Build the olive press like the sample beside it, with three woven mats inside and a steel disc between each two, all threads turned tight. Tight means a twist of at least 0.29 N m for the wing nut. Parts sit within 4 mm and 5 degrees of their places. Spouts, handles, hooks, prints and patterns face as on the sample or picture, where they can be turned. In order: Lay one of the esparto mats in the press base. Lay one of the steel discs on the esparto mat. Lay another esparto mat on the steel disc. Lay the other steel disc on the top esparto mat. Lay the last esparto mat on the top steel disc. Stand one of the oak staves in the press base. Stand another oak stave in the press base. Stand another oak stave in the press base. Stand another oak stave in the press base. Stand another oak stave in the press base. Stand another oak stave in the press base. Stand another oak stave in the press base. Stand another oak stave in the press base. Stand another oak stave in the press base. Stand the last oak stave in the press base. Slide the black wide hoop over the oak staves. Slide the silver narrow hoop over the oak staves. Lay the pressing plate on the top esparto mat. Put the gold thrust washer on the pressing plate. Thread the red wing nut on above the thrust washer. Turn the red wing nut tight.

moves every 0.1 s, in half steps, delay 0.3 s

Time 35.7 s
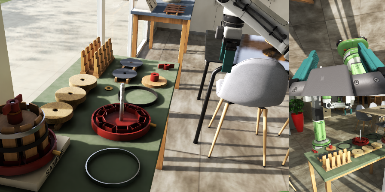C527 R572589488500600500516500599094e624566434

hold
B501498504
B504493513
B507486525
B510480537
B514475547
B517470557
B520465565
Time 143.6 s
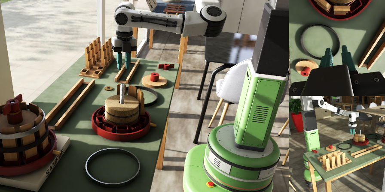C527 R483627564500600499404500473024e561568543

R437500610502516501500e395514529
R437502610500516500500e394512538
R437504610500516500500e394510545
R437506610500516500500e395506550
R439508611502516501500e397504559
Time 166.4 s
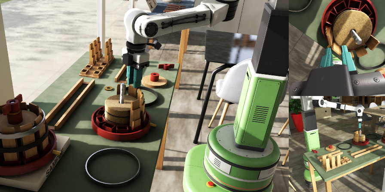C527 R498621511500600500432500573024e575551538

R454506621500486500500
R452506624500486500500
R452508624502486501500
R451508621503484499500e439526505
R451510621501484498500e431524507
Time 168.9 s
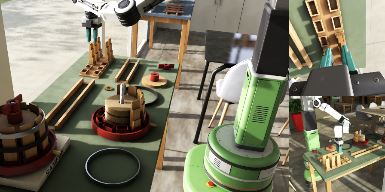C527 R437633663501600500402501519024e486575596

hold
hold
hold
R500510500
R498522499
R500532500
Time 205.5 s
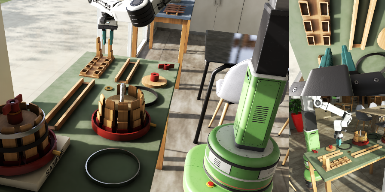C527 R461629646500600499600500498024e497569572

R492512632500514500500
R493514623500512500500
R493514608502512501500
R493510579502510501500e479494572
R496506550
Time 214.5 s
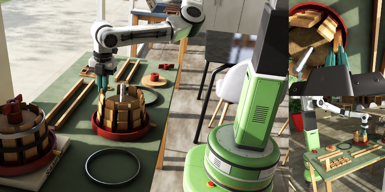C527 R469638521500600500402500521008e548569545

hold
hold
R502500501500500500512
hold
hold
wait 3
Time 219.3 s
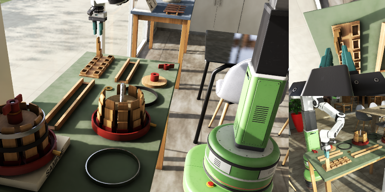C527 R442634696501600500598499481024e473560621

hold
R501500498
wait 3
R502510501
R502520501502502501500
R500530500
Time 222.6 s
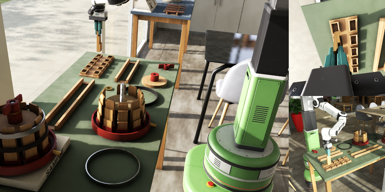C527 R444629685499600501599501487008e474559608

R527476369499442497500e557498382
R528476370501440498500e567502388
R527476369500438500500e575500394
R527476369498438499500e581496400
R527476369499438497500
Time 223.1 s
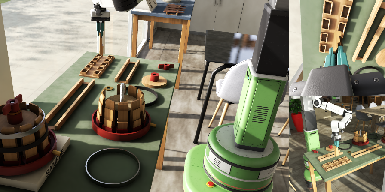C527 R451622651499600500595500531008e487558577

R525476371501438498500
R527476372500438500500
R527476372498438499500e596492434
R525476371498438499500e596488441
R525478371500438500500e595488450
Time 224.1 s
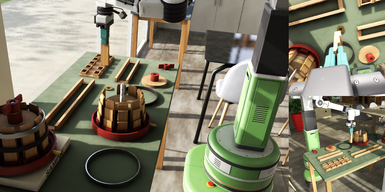C527 R465610583499600501513500599008e536556541

R527484369500440500500e561486488
R524486372500440500500e550492493
R523492381500444500500e539492495
R523498393498450499500e531494497
R516500422498462499500e518494498
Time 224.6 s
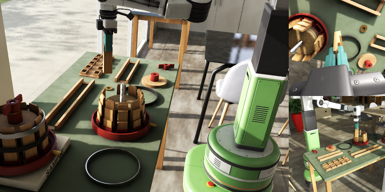C527 R472606549500600501458499591008e553553537

R510502452499476502500
R504502479499490502500
hold
R500500500
hold
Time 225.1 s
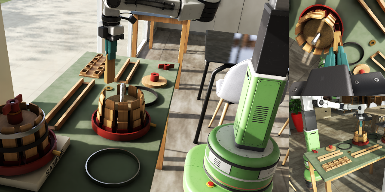C527 R475606531499600500433499574008e558552537

hold
hold
hold
R499498502
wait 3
R500512500
R500530500
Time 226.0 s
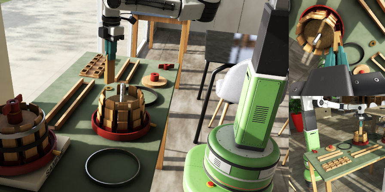C527 R475606531499600500433500575008e558552537

R500558500
R500580500
R500590500e497540515
R500588500e493536514
R502570501
R501552503
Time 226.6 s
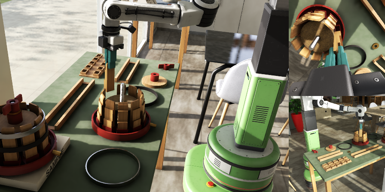C527 R475620531500600500433500575008e557560540

R500538500
R500534500
R500530500
R499526502
R499516502
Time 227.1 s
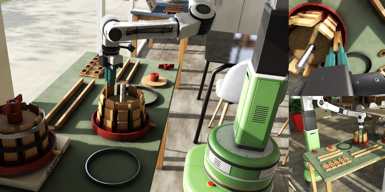C527 R475635531500600500433500575008e557567543

hold
hold
R502500501500500500512
hold
hold
R500500500
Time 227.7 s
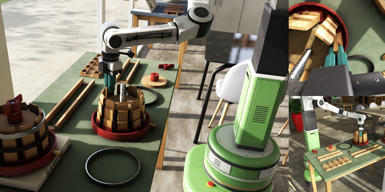C527 R475640531500600500433500575008e556569544

hold
hold
hold
hold
hold
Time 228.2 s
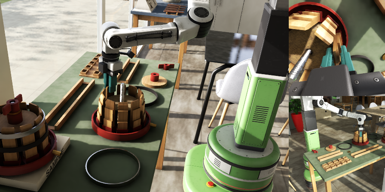C527 R475640531500600500433500575020e556569544

hold
hold
R500486500
R500472500
R501456503
R502448511500500500503e506474487
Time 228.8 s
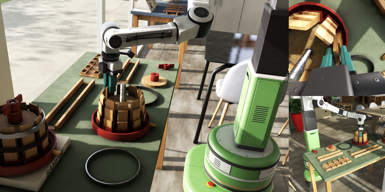C527 R475639531500600500433500575020e556568543

R508456532e511480491
R514478555e517498499
R519510580e522522510
R523534596e522536517
R526548606e521544523
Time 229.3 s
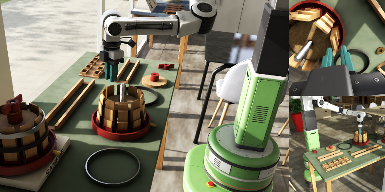C527 R477629537500600500433500575020e559565542

R526552606e516546527
R526554606e512546529
R524556605e506546530
R525558603e505546532
R527558601e502546533
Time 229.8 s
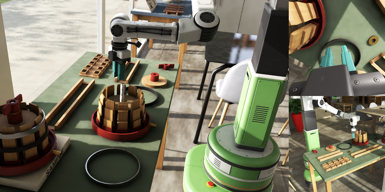C527 R483641564500600499433500575023e564575548

R522552594
R518544581
R515532558
R510520535
R505508515
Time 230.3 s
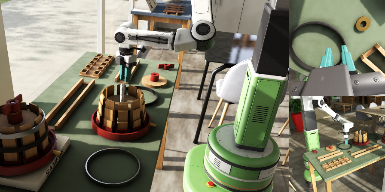C527 R489655589500600500433500575023e564587556

R501502506
hold
hold
hold
hold
hold
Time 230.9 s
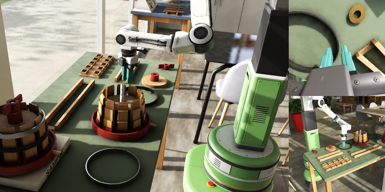C527 R490658594500600500433500575023e564589558

R501498498
hold
R501500498
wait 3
R497510501
R494524501
R492538502
R492544502
R497540501
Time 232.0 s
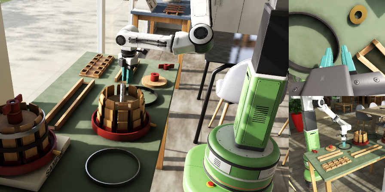C527 R490660593500600500433500575023e564589558

R500530500
R500516500
hold
hold
R500498500500500500477
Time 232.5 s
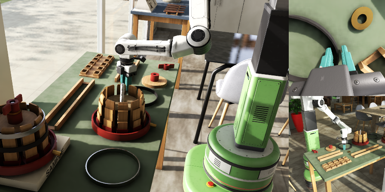C527 R489669594500600500433500575023e563592561

hold
hold
hold
hold
hold
hold
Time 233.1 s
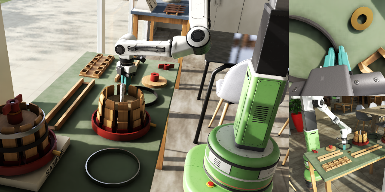C527 R489669594500600500433500575003e563592561

hold
R500488500
R501474498
R501450498
R499428497501504498500
R500402493499512497500
R500384488498518499500
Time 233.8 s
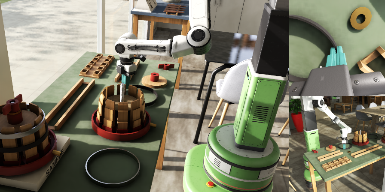C527 R489666593499600500433499575003e564591560

R500376478498524499500
R498376467498528499500
R496386447498528499500e490424450
R495400427498528499500
R495424403498528499500
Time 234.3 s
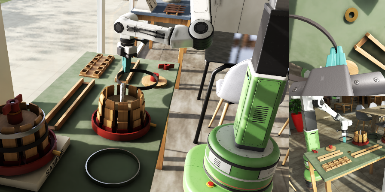C527 R488638590500600500445500583003e561578549

R494450386498528499500
R494474374498528499500
R494492374496528499500
R494504381496526499500e515464488
R496512397496522499500e506474492
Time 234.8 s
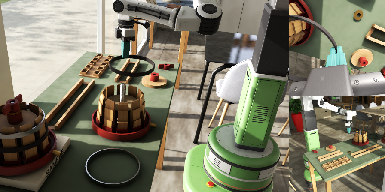C527 R487618567500600500469500595003e566561540

R497512424497516501500e502482494
R498510453497510501500e499494497
R500504478
hold
R500498500
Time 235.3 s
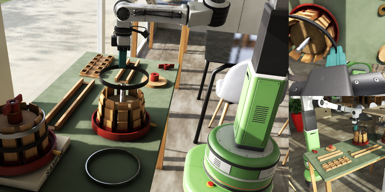C527 R486619541500600499488501599003e568556539

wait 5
R499498502
hold
hold
hold
R502510501496500499500
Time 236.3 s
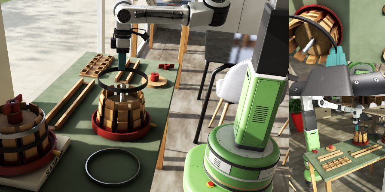C527 R486620540500600499489501599003e568556539

R502522501
R500538500
R499548497
R500550500
R500542500500500500500
R501536498
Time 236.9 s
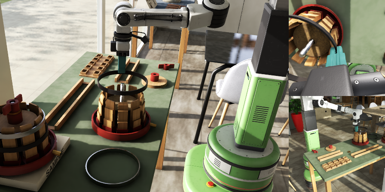C527 R486626540500600497489503599003e568560540

R501532498502500501500
R500530500502500501500
R500526500e495508504
R500520500500500500500e496504502
R500514500e496504502
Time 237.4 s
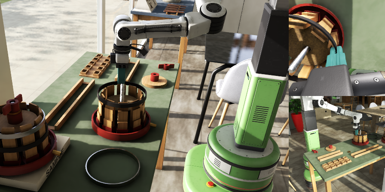C527 R486637540500600499489500599003e567565542

R501508503
hold
hold
R500498500
hold
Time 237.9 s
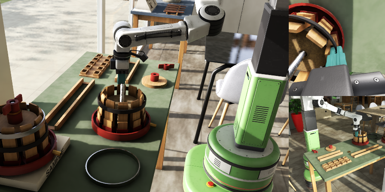C527 R486641540500600500489500599003e567566543

R500498500500500500510
R500500500500500500507
hold
R500498500
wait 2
R500492500
R499482504
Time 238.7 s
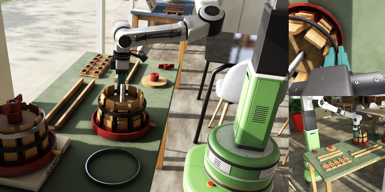C527 R486642540500600500489500599010e567567543

R505464511
R514448519
R530440524
R549442528
R553454525e553478499
